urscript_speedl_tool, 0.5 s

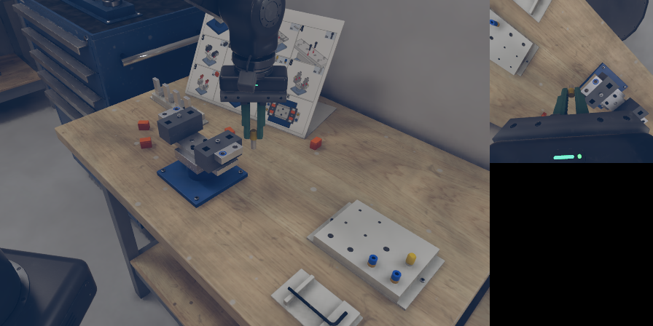R 13 404 595, 0 100 0, -100 0 4, 13. Base. Camera 1386, 0 63 78, 100 1 0

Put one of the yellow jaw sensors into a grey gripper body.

speedl(in_tool([-0.037, 0.066, 0.010, -0.01, 0.00, 0.02]), a=5)
rq_move(254)
set_base([0.000, 0.000, 0.000])
